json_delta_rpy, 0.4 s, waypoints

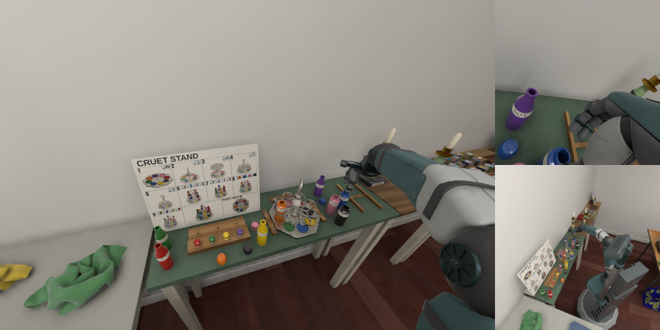R 663 88 130, 0 8 -100, 100 0 0, 43, tips 15 18 125, 24 76 125, 7 76 125. Base. Camera 19 214 571, 74 38 -55, 46 -89 0

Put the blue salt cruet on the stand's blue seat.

{"arm": {"position": {"x": 2.3, "y": -5.3, "z": -54.8}, "rotation": {"roll": 0.0, "pitch": 0.0, "yaw": -0.5}, "thumb": {"thumb_x": 0.1, "thumb_y": 0.1, "thumb_z": 0.0}, "index": {"index_x": 0.0, "index_y": 0.3, "index_z": -0.1}, "middle": {"middle_x": 0.0, "middle_y": -0.1, "middle_z": 0.0}}, "base": {"forward": 0.1, "left": 0.0, "turn_left": 0.0}}
